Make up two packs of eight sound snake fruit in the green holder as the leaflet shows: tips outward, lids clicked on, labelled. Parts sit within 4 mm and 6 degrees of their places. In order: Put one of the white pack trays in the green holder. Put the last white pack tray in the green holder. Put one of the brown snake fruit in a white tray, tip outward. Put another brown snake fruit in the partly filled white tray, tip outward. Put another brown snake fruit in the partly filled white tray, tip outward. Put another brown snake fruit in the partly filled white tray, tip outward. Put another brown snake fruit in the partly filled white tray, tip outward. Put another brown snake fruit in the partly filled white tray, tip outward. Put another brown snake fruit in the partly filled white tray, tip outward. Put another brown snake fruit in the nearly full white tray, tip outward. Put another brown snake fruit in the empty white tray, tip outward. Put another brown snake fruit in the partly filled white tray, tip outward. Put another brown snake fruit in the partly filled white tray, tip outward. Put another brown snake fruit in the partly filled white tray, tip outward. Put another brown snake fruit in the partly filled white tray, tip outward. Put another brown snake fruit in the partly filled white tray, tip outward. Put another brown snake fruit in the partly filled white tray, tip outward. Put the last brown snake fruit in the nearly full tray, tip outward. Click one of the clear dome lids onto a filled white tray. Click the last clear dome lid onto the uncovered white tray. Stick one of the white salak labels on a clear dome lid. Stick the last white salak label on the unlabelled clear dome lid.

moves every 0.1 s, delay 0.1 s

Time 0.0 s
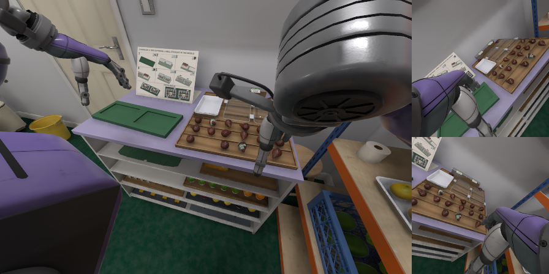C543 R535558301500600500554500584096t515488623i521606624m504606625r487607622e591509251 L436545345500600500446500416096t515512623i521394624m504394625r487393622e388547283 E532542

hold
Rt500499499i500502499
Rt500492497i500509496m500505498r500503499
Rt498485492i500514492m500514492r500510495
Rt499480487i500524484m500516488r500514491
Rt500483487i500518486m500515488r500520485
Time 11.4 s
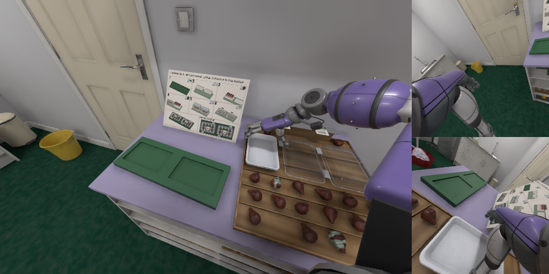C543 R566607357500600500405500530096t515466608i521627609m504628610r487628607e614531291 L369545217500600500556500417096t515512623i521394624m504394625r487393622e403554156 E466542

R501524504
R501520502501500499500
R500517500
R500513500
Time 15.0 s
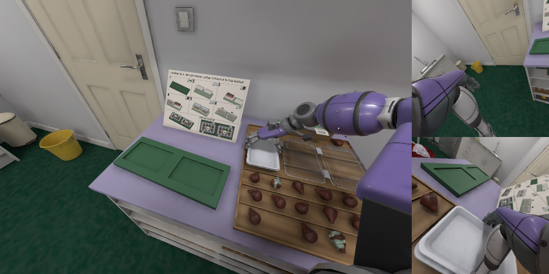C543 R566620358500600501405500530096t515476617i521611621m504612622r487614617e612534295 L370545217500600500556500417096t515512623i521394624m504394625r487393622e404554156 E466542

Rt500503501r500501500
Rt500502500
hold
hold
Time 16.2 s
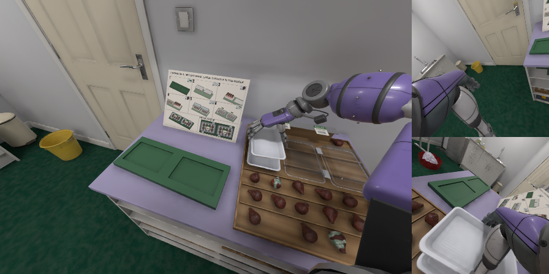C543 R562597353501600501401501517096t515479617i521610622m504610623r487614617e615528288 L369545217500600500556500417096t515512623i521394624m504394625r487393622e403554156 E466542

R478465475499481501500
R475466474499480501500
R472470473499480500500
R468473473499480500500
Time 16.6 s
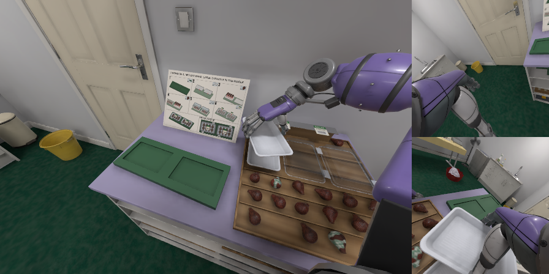C543 R552583342501600501401501488096t515479618i521609623m504609623r487614617e615528288 L369545217500600500556500417096t515512623i521394624m504394625r487393622e403554156 E466542

R464478474499480500500
R461484476499480500500
R458493479499480500500
R456502482499481501500
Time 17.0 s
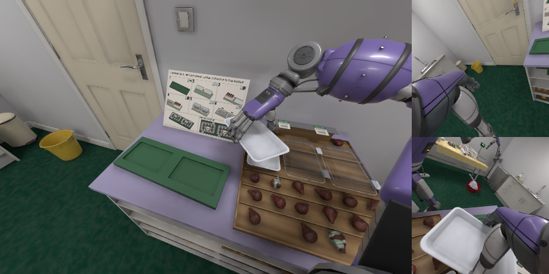C543 R536576332501600500408501460096t515479618i521609623m504609623r487614617e610531297 L369545217500600500556500417096t515512623i521394624m504394625r487393622e403554156 E466542

R455511485500480501500
R457519489500480500500
R459525493500481500500e464517534
R461529496500481501500
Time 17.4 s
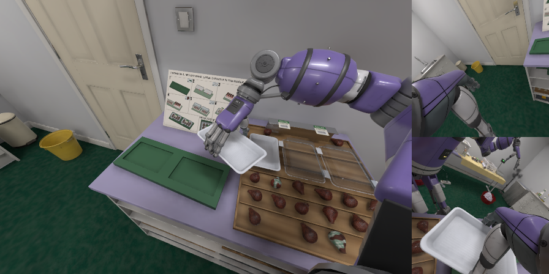C543 R517583327501600500424501435096t515479618i521609623m504609623r487614617e597538311 L370545217500600500556500417096t515512623i521394624m504394625r487393622e403554156 E466542

R463531498500481501500
R465534499500481500500
R466536501500480500500
R469536502500481500500
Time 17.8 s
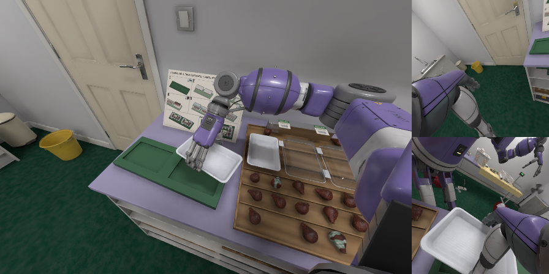C543 R502597327501600500446500416096t515479618i521608623m504609623r487614617e579547322 L370545217500600500556500417096t515512623i521394624m504394625r487393622e403554156 E466542

R476528503500486500500
R484520502501490500500
R492510501501495501500
hold
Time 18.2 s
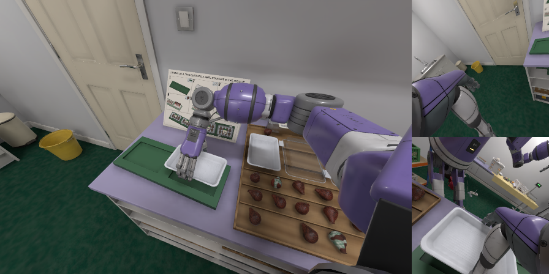C543 R495606328500600500460500408096t515479618i521608623m504609623r487614617e568552325 L370545217500600500556500417096t515512623i521394624m504394625r487393622e403554156 E466542

hold
hold
R500510500
R500520500
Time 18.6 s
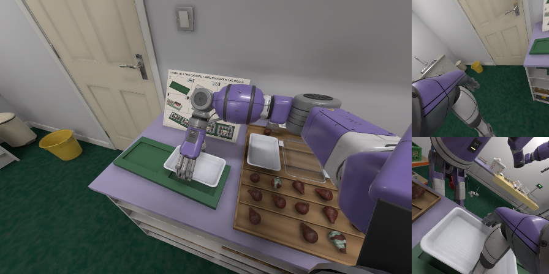C543 R494607328500600500460500409096t515479618i521608623m504609623r487614617e568553325 L370545217500600500556500417096t515512623i521394624m504394625r487393622e403554156 E466542

R500523500e497505499
R500520500
R500516500
R501513500
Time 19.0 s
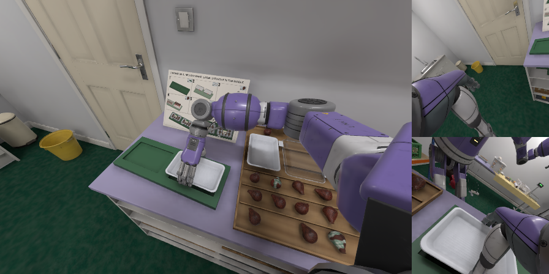C543 R494616328500600500460500409096t515479618i521608623m504609623r487614617e567556325 L369545217500600500556500417096t515512623i521394624m504394625r487393622e404554156 E466542

R500511501
R500510500
hold
R500502500t500502501i500492503m500498501r500501500
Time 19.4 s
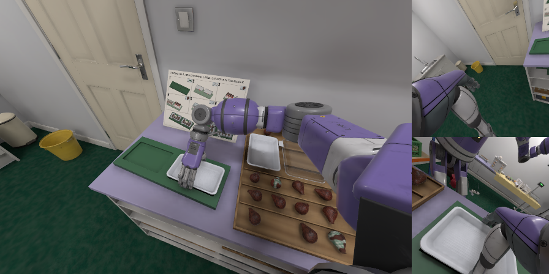C543 R494620328500600500460500409096t515479618i521609623m504608624r487615617e566557324 L369545217500600500556500417096t515512623i521394624m504394625r487393622e403554156 E466542

hold
hold
R501502500
R502502501
R502502501
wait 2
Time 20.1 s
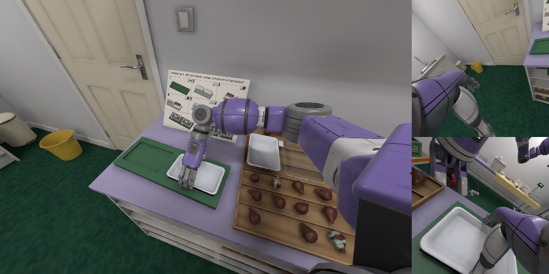C543 R495620328499600499460499409096t515479618i521609623m504608624r487615617e567557324 L369545217500600500556500417096t515512623i521394624m504394625r487393622e403554156 E466542

Rt498502501i500496501m500499500
Rt499500500i500499500m500499500
Rt500499499i500501499m500501499r500501499
Rt500498499i500502499m500502499r500502498
Rt501498499i500502499m500503499r500503498
Rt501497498i500502499m500504498r500504498
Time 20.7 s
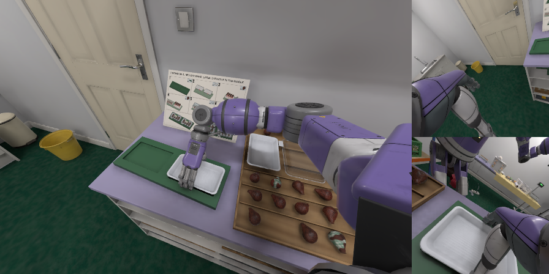C543 R495620328500600500460500409096t515477617i521611621m504609623r487616615e567557324 L369545217500600500556500417096t515512623i521394624m504394625r487393622e403554156 E466542

Rt498492494i500512491m500512492r500508494
Rt499489490i500515488m500515489r500511491
Rt500491492m500513491
Rt501497496m500508494r500504497
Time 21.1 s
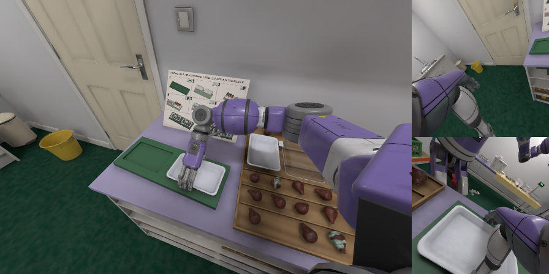C543 R495620328500600500460500409096t514466609i521623612m504622615r487626608e567557324 L369545217500600500556500417096t515512623i521394624m504394625r487393622e403554156 E466542

Rt501501501
hold
R500497500
R500491500
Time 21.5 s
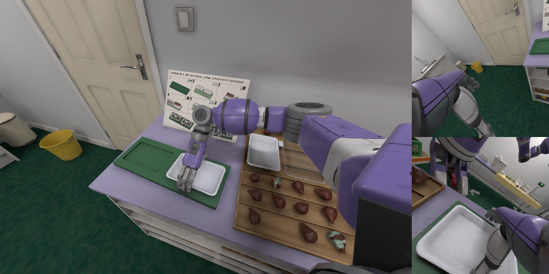C543 R495620328500600500460500409096t515466609i521627609m504628611r487628607e567557324 L369545217500600500556500417096t515512623i521394624m504394625r487393622e403554156 E466542

R500483500
R500473500
R504470501500502499500
R510472504500506500500
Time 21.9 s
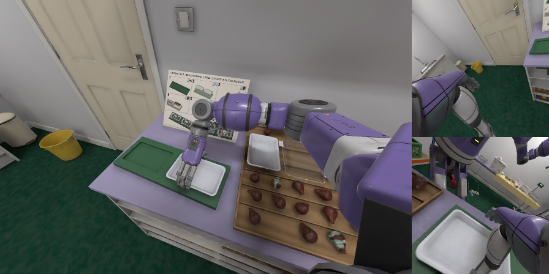C543 R495611328500600500459500409096t515466609i521627609m504628611r487628607e569553325 L369545217500600500556500417096t515512623i521394624m504394625r487393622e403554156 E466542

R519479508500511500500
R527489511500516500500
R532496513499519500500e537487486
R533499514499519500500
